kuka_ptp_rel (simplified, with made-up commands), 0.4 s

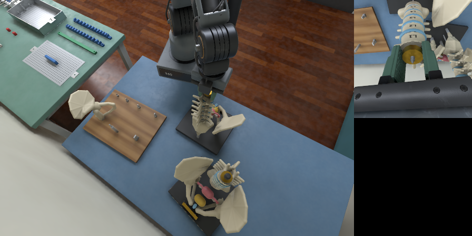R joints -30 -2 122 -1 61 40, 350 167 389, 0 -1 -100, 16 99 -1, 29. Torso joints 551. Base. Camera 655 202 868, -36 -19 -91, -31 95 -7

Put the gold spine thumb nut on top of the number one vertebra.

PTP_REL {A1 0.19, A2 -0.38, A3 0.43, A4 0.11, A5 -0.17, A6 47.02}
GRIP(0.0)
